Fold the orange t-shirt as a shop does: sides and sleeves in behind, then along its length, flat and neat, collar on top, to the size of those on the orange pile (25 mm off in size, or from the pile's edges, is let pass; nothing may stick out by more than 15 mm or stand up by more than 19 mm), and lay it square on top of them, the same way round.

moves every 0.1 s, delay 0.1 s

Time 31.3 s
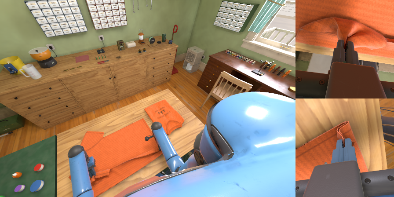C549 R525727316518593467528463411003e542658263 L408719273519591464588500547007e438657228 E471549

hold
hold
R500503501499500499500 L499503503499500500500
R500504502497500498500 L498506505498500499500
R500504503496500498500 L498508506498500499500
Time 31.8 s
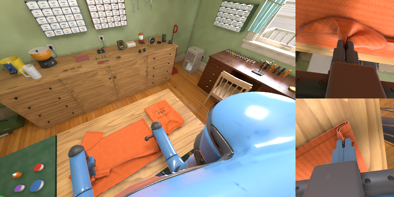C548 R525727316519592466528462412003e541658264 L408720274519591463588500547007e438657228 E471549

R500505503495500498500 L497509507497500499500
R500506502494500497500 L496510509497500498500
R500507502494500496500 L496510510497500498500
R499507503493500496500 L496511509495500498500
R499506503493500496500 L496512509494500497500
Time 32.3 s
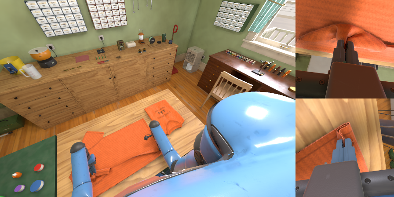C549 R525730316524587457525451416003e539658270 L407725277522588458588500547007e434655235 E471549

R500506503492500496500 L495512510493500496500
R500506502491501496500 L495511510493500496500
R499505503492501496500 L496510509493500496500
R499505502493500496500 L497509507494500497500
R500504502494500497500 L497507506495500498500
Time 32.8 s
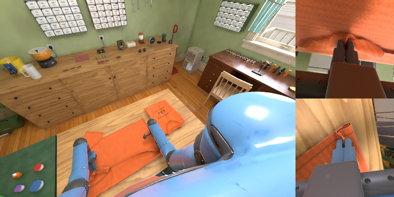C549 R525732317530577444521438425003e535657281 L404730281529580447588500547007e424649251 E471549

R500503502495500498500 L498506505496500498500
hold
hold
hold
R501502501500500499500
